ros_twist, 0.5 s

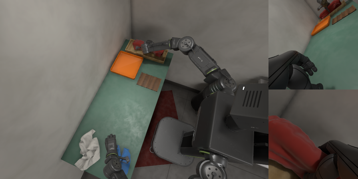R 568 -572 850, 1 -24 -97, 5 -97 24, 25, tips 13 19 104, 18 58 105, 4 57 105, -10 55 102, -23 60 92. L 514 231 887, 12 -16 -98, -56 80 -20, 27, tips 13 -19 104, 18 -59 105, 4 -59 105, -10 -59 102, -23 -61 92. Base. Camera 383 213 1783, 15 -36 -92, -93 -36 -1

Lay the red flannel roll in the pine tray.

right_twist: {linear: {x: 0.000, y: 0.002, z: -0.002}, angular: {x: 0.00, y: 0.00, z: 0.00}}
right_gripper: {position: 0.011}
right_thumb: {thumb_x: 0.000, thumb_y: 0.000, thumb_z: 0.000}
right_index: {index_x: 0.000, index_y: 0.000, index_z: 0.000}
right_middle: {middle_x: 0.000, middle_y: 0.000, middle_z: 0.000}
right_ring: {ring_x: 0.000, ring_y: 0.000, ring_z: 0.000}
right_little: {little_x: 0.000, little_y: 0.000, little_z: 0.000}
left_twist: {linear: {x: 0.000, y: 0.000, z: 0.000}, angular: {x: 0.00, y: 0.00, z: 0.00}}
left_gripper: {position: 0.027}
left_thumb: {thumb_x: 0.000, thumb_y: 0.000, thumb_z: 0.000}
left_index: {index_x: 0.000, index_y: 0.000, index_z: 0.000}
left_middle: {middle_x: 0.000, middle_y: 0.000, middle_z: 0.000}
left_ring: {ring_x: 0.000, ring_y: 0.000, ring_z: 0.000}
left_little: {little_x: 0.000, little_y: 0.000, little_z: 0.000}
cmd_vel: {linear: {x: 0.000, y: 0.000}, angular: {z: 0.000}}
